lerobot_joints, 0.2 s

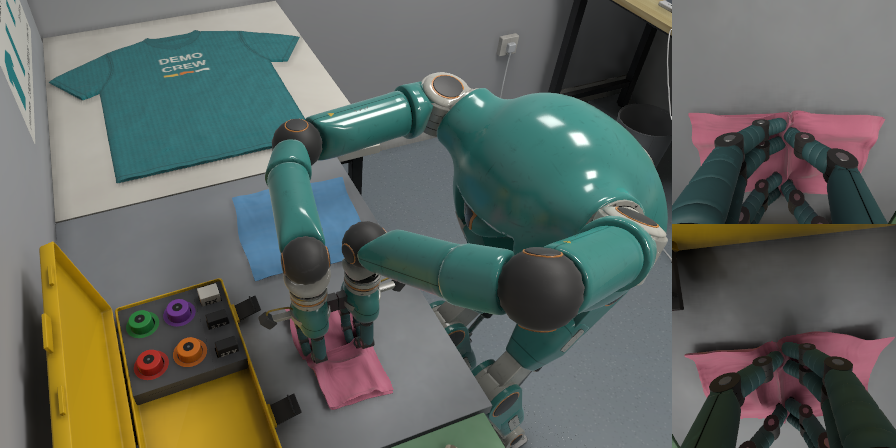R joints 121 33 -74 78 -87 92 -9, 539 38 799, -2 1 -100, -15 -99 -1, 0, tips 0 -10 146, 12 6 147, -12 6 147. L joints 148 51 -111 112 -72 62 164, 459 50 799, 4 0 -100, 14 99 0, 0, tips 0 8 146, 12 -5 146, -12 -5 147. Torso joints 310. Base. Camera 790 581 1689, -34 -63 -70, -88 48 0
{"right_j1.pos": 121.4, "right_j2.pos": 32.7, "right_j3.pos": -74.1, "right_j4.pos": 78.3, "right_j5.pos": -86.9, "right_j6.pos": 91.6, "right_j7.pos": -9.0, "right_grip.pos": 0, "right_thumb_x.pos": 0.0, "right_thumb_y.pos": -9.5, "right_thumb_z.pos": 146.3, "right_index_x.pos": 11.5, "right_index_y.pos": 5.6, "right_index_z.pos": 146.6, "right_middle_x.pos": -11.5, "right_middle_y.pos": 5.9, "right_middle_z.pos": 147.2, "left_j1.pos": 147.7, "left_j2.pos": 50.7, "left_j3.pos": -111.4, "left_j4.pos": 112.4, "left_j5.pos": -71.5, "left_j6.pos": 61.7, "left_j7.pos": 164.0, "left_grip.pos": 0, "left_thumb_x.pos": 0.0, "left_thumb_y.pos": 8.3, "left_thumb_z.pos": 145.6, "left_index_x.pos": 11.5, "left_index_y.pos": -5.4, "left_index_z.pos": 146.0, "left_middle_x.pos": -11.5, "left_middle_y.pos": -5.0, "left_middle_z.pos": 146.5, "t1.pos": 309.9, "forward.pos": 0.0, "left.pos": 0.0, "turn_left.pos": 0.0}

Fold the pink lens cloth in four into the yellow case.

{"right_j1.pos": 122.1, "right_j2.pos": 32.8, "right_j3.pos": -73.7, "right_j4.pos": 78.1, "right_j5.pos": -86.4, "right_j6.pos": 92.4, "right_j7.pos": -9.0, "right_grip.pos": 0, "right_thumb_x.pos": 0.0, "right_thumb_y.pos": 12.6, "right_thumb_z.pos": 134.6, "right_index_x.pos": 11.5, "right_index_y.pos": -9.8, "right_index_z.pos": 139.0, "right_middle_x.pos": -11.5, "right_middle_y.pos": -11.8, "right_middle_z.pos": 138.4, "left_j1.pos": 148.4, "left_j2.pos": 51.1, "left_j3.pos": -110.8, "left_j4.pos": 112.3, "left_j5.pos": -70.4, "left_j6.pos": 62.6, "left_j7.pos": 163.5, "left_grip.pos": 0, "left_thumb_x.pos": 0.0, "left_thumb_y.pos": -12.4, "left_thumb_z.pos": 134.3, "left_index_x.pos": 11.5, "left_index_y.pos": 8.4, "left_index_z.pos": 139.5, "left_middle_x.pos": -11.5, "left_middle_y.pos": 10.3, "left_middle_z.pos": 139.0, "t1.pos": 309.9, "forward.pos": 0.1, "left.pos": 0.0, "turn_left.pos": 0.0}
